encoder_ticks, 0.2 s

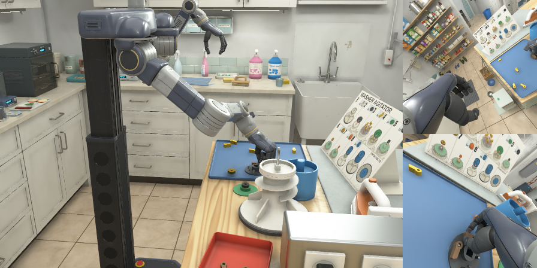R joints 11 55 -97 76 19 -77 96, 515 -10 27, 0 0 -100, 96 -26 0, 0, tips 15 35 124, 17 56 125, 7 44 70, -10 40 62, -21 39 56. L joints 104 74 -34 116 94 -110 5, 281 422 406, 0 0 -100, -100 0 0, 40, tips 15 -19 124, 21 -74 125, 4 -75 125, -12 -75 122, -27 -77 109. Torso joints 745. Base. Camera 406 -1359 635, -10 94 -34, 99 10 0
2177,2679,939,2911,2266,1175,3135,0,15,35,124,17,56,125,7,44,70,-10,40,62,-21,39,56,3228,2886,1656,3372,3120,801,2110,40,15,-19,124,21,-74,125,4,-75,125,-12,-75,122,-27,-77,109,745,0,0,2048

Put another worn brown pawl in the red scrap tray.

2177,2679,940,2912,2266,1175,3135,0,16,46,121,18,47,122,7,44,67,-10,40,59,-20,40,54,3228,2886,1656,3372,3119,801,2110,40,15,-19,124,21,-73,125,4,-75,125,-12,-75,122,-27,-78,109,745,0,0,2048
